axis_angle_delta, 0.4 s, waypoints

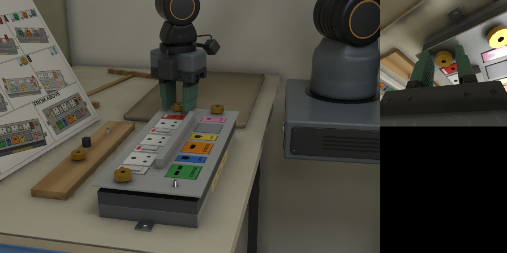R 386 173 73, 0 0 -100, -93 36 0, 36. Base. Camera 189 1116 381, 17 -92 -35, -98 -18 -1

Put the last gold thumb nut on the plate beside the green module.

position: 0.9 1.0 2.1; rotation: -0.01 0.02 1.00 3.4
base: 0.0 0.0 0.0
